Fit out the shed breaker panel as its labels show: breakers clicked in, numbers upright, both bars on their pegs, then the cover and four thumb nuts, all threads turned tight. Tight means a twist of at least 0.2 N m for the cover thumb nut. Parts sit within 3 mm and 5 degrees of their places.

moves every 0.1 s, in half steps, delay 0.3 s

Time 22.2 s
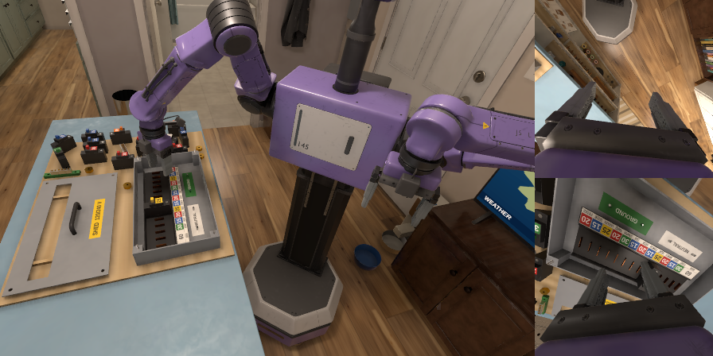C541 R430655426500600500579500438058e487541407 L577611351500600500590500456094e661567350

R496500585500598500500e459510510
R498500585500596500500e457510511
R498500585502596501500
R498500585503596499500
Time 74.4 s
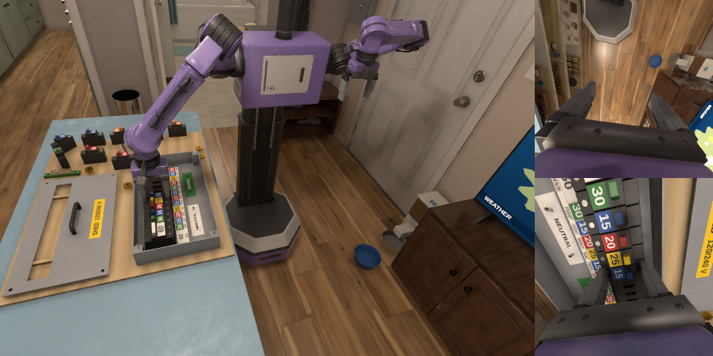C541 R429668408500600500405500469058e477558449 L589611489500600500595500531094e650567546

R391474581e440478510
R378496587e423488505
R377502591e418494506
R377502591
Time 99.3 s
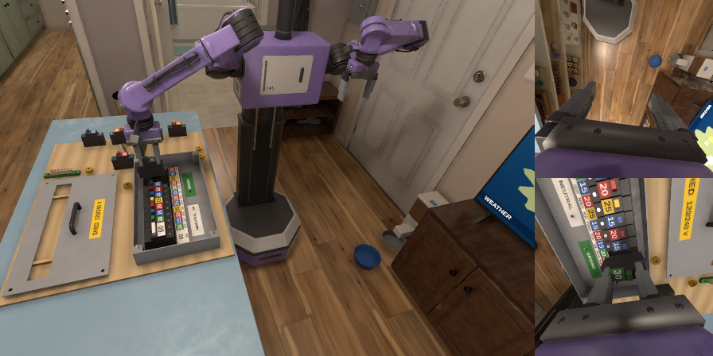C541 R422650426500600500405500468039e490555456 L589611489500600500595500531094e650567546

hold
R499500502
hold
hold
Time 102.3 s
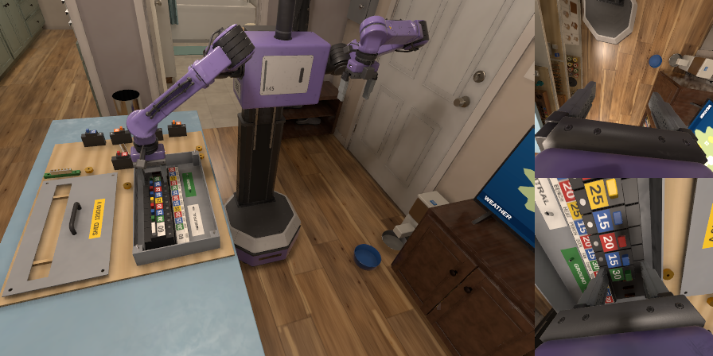C541 R422670426500600500405500468058e485564448 L589611489500600500595500531094e650568546

R465424564500456500500e495452528
R447446603500432500500e473458519
R434474622502418501500
R429496633502410501500
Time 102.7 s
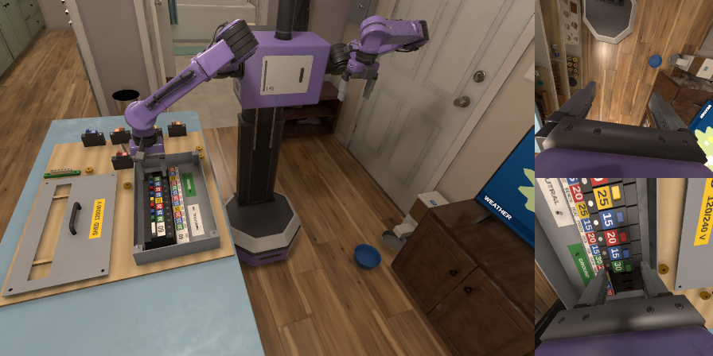C541 R422662427500600499407500464058e487560451 L589611489500600500595500531094e650567546

R426502634502408501500e420478500
R426502636502406501500e412484499
R427502636502406501500e405490501
R428504635501408503500e395492507
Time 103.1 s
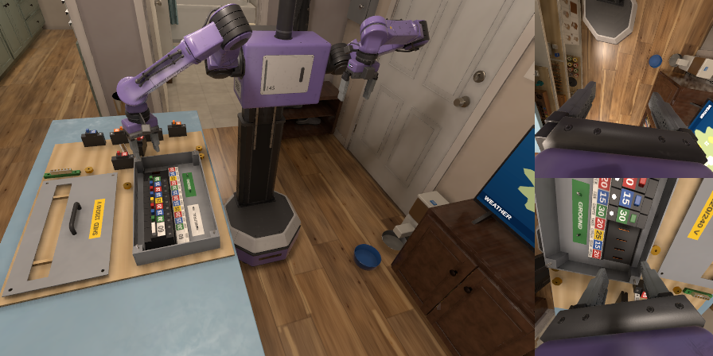C541 R411655447500600499432499427058e480553454 L589611489500600500595500531094e650567546

R430510627501414503500e391496512
R445524600501432503500e402504511
R464536568502454501500
R481530534502476501500
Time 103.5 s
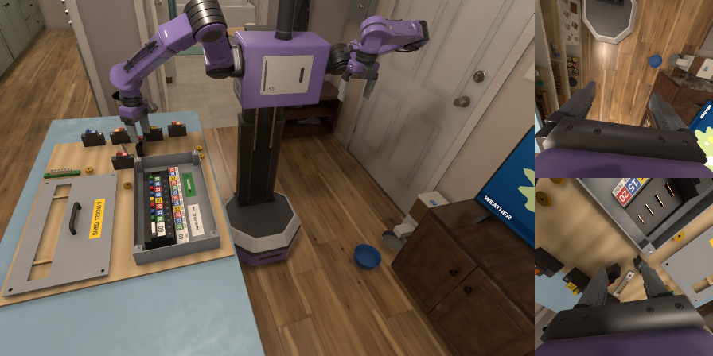C541 R399655470501600499481499402058e464550454 L589611489500600500595500531094e650568546

hold
hold
hold
hold
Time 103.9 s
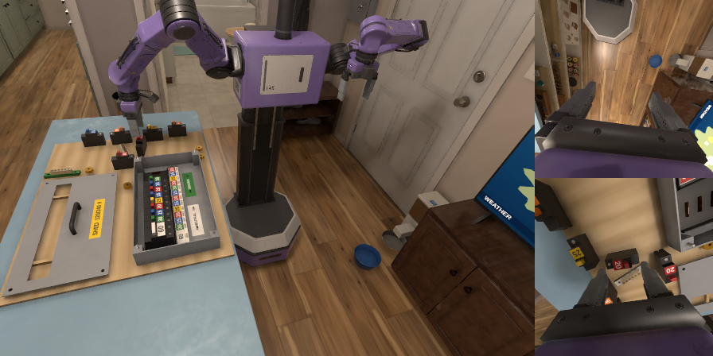C541 R391660484501600499515499401058e449551456 L589611489500600500595500531094e650567546

hold
hold
R496528499
R494556500
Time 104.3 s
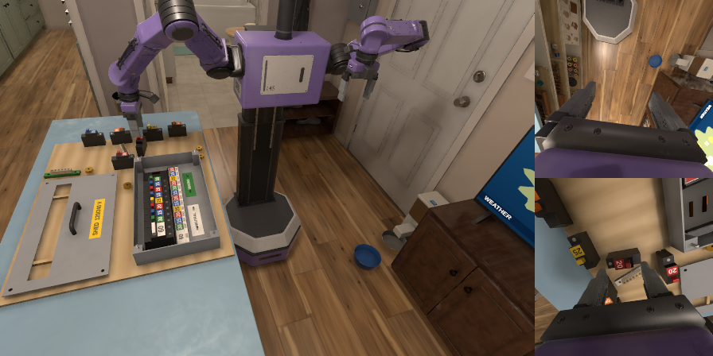C541 R391660484500600500516500401058e448551456 L589611489500600500595500531094e650567546

R496570501
R496560501
R498536499e478518495
hold
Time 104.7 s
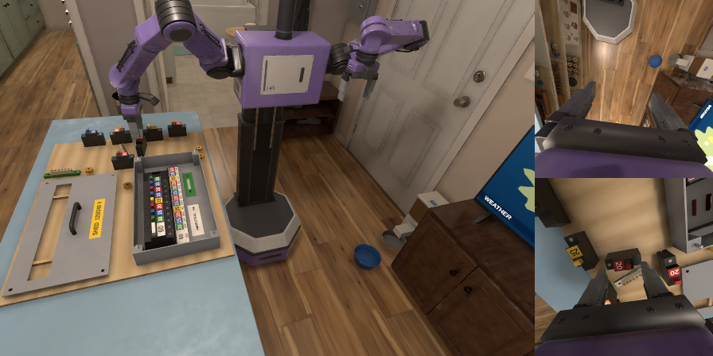C541 R391664484500600500515500401058e445553456 L589611489500600500595500531094e650567546

hold
R502504501500500500460
R500504500500500500460
R500504500500500500461
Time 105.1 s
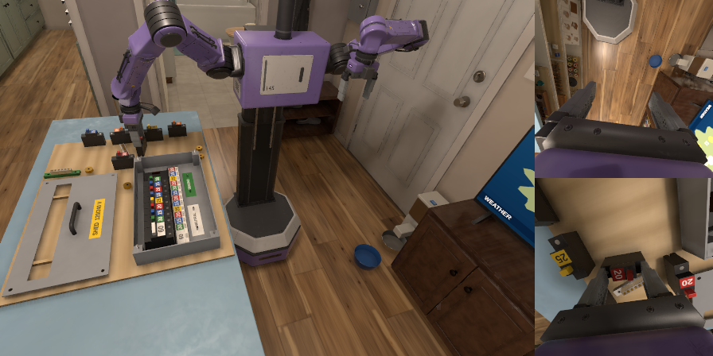C541 R390672484500600500515500401058e440556456 L589611489500600500595500531094e650567546

hold
R501500498
R501476498
R501446498
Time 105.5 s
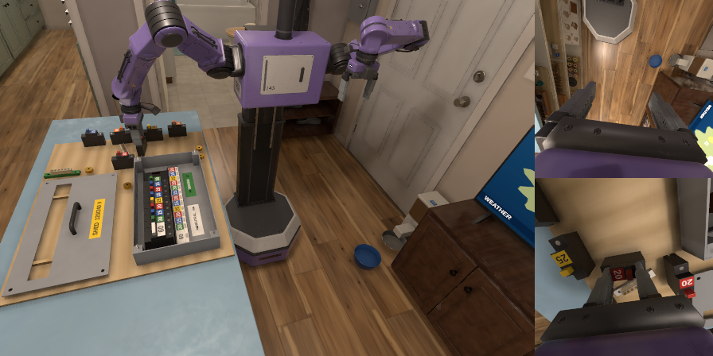C541 R390672484500600500515500401039e440556456 L589611489500600500595500531094e650567546

R498402499
R503374497500504500500e582460505
R516370476500520500500e604466503
R533390450500542500500e616478499
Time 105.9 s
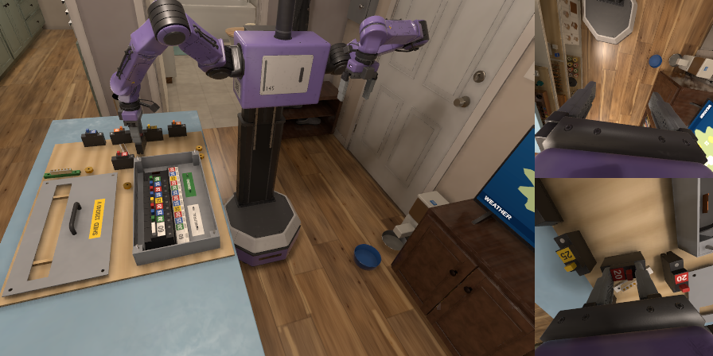C541 R390667484500600500515500401039e443554456 L589611489500600500595500531094e650567546

R550430415501566498500e617494495
R562466392501582498500e609508493
R570492379501592498500e603518493
R571500376498594499500e595520499
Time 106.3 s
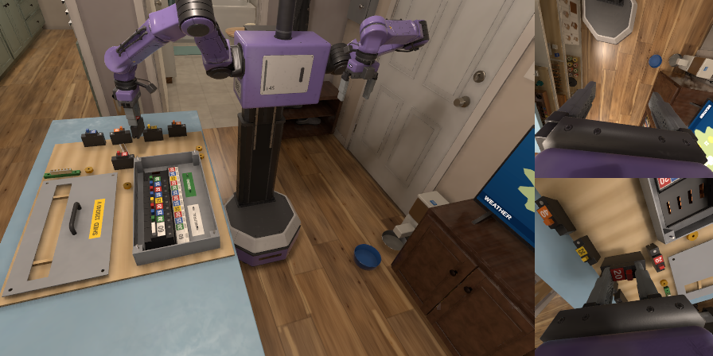C541 R393646479499600500501500400039e459548456 L589611489500600500595500531094e650567546

R573502376498596499500e587522502
R573502374498596499500e578522506
R573504376498594499500e565524506
R568510383498590499500e551524504
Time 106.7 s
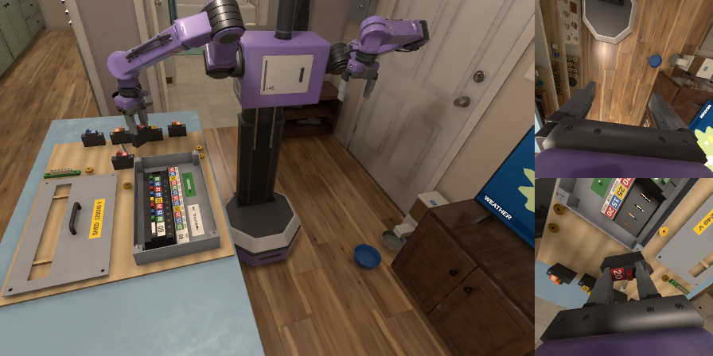C541 R405644459499600501449500414039e478550455 L589611489500600500595500531094e650567546

R554526410498570499500e533526496
R536538438498548499500
R518532470498524499500
R506516487
